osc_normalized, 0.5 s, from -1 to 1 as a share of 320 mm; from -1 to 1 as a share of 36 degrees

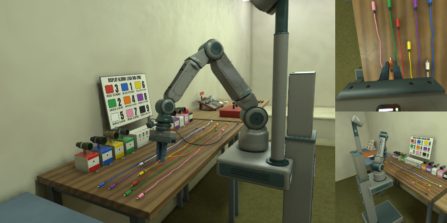R 338 416 63, -1 26 -97, 100 2 0, 11. Base. Camera -228 1177 440, 55 -81 -18, -83 -55 -5

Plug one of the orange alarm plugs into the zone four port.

[0.254, -0.113, 0.281, 0.001, -0.004, -0.659, 1.00, 0.000, 0.000, 0.000]
